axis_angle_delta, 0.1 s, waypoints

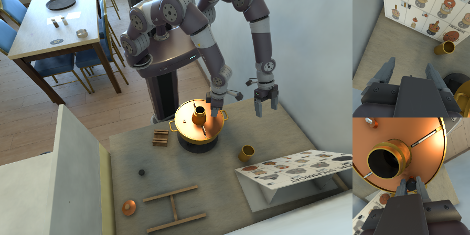R 453 -9 195, 1 0 -100, -78 62 -1, 27. L 579 213 178, 50 -5 -87, -9 -100 0, 84. Base. Camera 795 -389 877, -50 26 -83, 52 85 -5

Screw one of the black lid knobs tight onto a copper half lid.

right position: 0.1 0.0 0.0; rotation: 0.00 -0.07 1.00 6.7; gripper: 3.5
left position: 0.0 0.0 0.0; rotation: 0.49 -0.87 0.06 0.1
base: 0.0 0.0 0.0
